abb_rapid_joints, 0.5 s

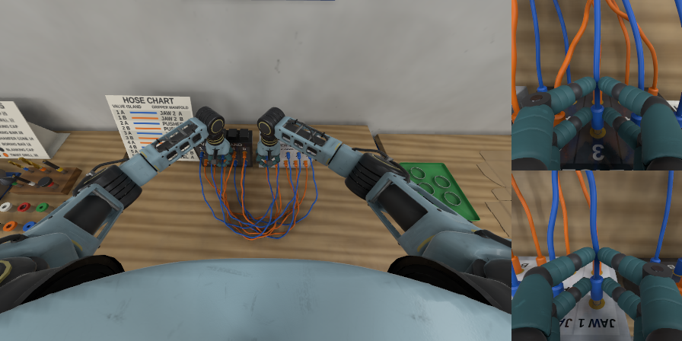R joints 55 12 -70 69 54 -87 -39, 512 -47 981, 1 0 -100, -1 100 0, 1, tips 19 -9 130, 19 9 129, -19 12 130, -19 -12 130. L joints 49 25 -60 78 52 -90 -48, 514 140 982, 1 0 -100, 1 100 0, 1, tips 19 9 130, 19 -9 129, -19 -11 130, -19 13 130. Torso joints 891. Base. Head 0 60. Camera 119 1 1575, 51 0 -86, 0 -100 0
T_ROB_R: MoveAbsJ [55.3,12.2,-69.8,68.6,53.9,-87.1,-39.4], vmax, fine, tool0;
T_ROB_R: g_MoveTo 1.4;
T_ROB_R: Set_thumb [18.7,-8.9,129.8];
T_ROB_R: Set_index [18.6,8.7,129.3];
T_ROB_R: Set_middle [-18.6,11.7,130.1];
T_ROB_R: Set_ring [-18.6,-12.3,130.2];
T_ROB_L: MoveAbsJ [48.5,24.9,-59.8,77.8,51.8,-90.0,-47.9], vmax, fine, tool0;
T_ROB_L: g_MoveTo 1.3;
T_ROB_L: Set_thumb [18.9,8.8,129.5];
T_ROB_L: Set_index [18.6,-8.6,129.4];
T_ROB_L: Set_middle [-18.6,-11.3,130.2];
T_ROB_L: Set_ring [-18.6,13.0,130.5];
Set_torso [891.3];
Set_base [0.0,0.0,0.0];
Set_head [0.1,59.5];

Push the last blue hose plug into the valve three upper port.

T_ROB_R: MoveAbsJ [57.7,7.7,-69.1,57.9,54.4,-85.0,-43.9], vmax, fine, tool0;
T_ROB_R: g_MoveTo 0.2;
T_ROB_R: Set_thumb [18.7,10.2,119.5];
T_ROB_R: Set_index [18.6,-19.1,112.1];
T_ROB_R: Set_middle [-18.6,-18.7,111.6];
T_ROB_R: Set_ring [-18.6,18.9,111.7];
T_ROB_L: MoveAbsJ [51.7,20.5,-59.9,68.0,52.0,-88.4,-52.7], vmax, fine, tool0;
T_ROB_L: g_MoveTo 0.0;
T_ROB_L: Set_thumb [18.8,-10.4,118.9];
T_ROB_L: Set_index [18.6,18.9,111.6];
T_ROB_L: Set_middle [-18.6,19.7,111.2];
T_ROB_L: Set_ring [-18.6,-18.6,111.5];
Set_base [-0.3,0.0,0.0];
